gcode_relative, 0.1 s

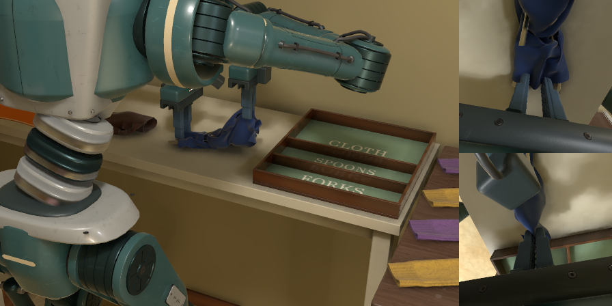R 406 -177 98, 0 0 -100, 100 -6 0, 4. L 402 -19 24, -1 0 -100, -99 10 1, 19. Base. Camera -886 -650 719, 82 33 -46, 38 -93 1

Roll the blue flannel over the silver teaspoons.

T1 G91 G1 X0.0 Y0.0 Z0.0 A0.0 B0.0 C0.0 S5.4
T2 G91 G1 X0.0 Y0.0 Z0.0 A0.2 B0.2 C0.0 S16.0
